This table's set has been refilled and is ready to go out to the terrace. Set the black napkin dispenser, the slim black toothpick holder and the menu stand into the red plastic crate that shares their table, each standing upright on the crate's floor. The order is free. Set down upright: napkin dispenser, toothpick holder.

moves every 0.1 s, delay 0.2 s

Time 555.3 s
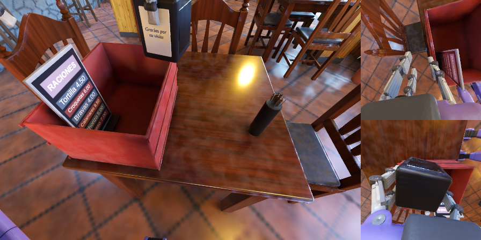C552 R487529355500600499467499406105e550480300 L401528345506592539599500485040e365507253

R463527502501491500500
R474538502501492501500
R484546502500494501500
R492549501500496500500
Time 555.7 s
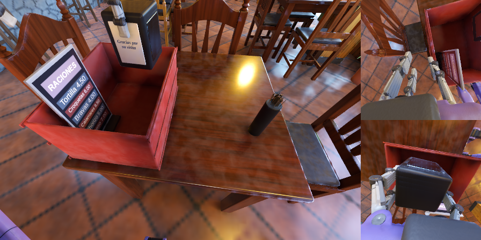C552 R470540356500600500481500402105e536488304 L401528345506592539599500485040e365507253

R497551500
R499550499500499501500
R501549500
R501549500e503521507
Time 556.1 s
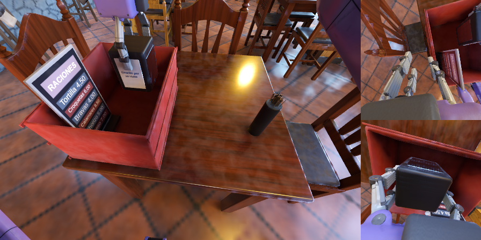C553 R468563356500600500485500401105e537499308 L401528345506592539599500485040e365507252

R500546500e501519505
R500541499
R501532499
R501522499
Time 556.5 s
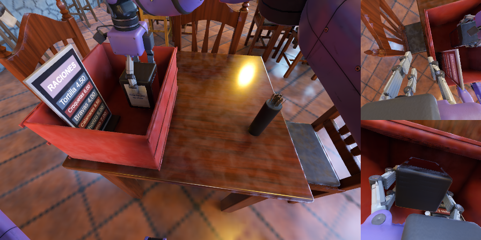C553 R468584356500600500485500401105e538508311 L401528345506592539599500485040e365507252

R500513500
R500508500
R500504500
hold
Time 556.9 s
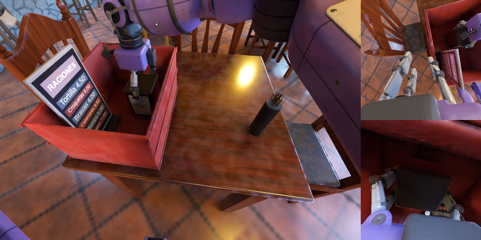C553 R468591356500600500485500401105e538512312 L401528345506592539599500485040e365507252

hold
R500501500500500500523
hold
hold
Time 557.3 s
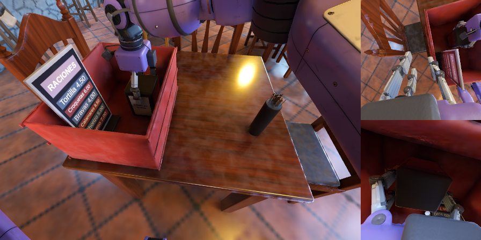C552 R468591356500600500485500401105e538512312 L401528345506592539599500485040e365507252

hold
hold
hold
hold
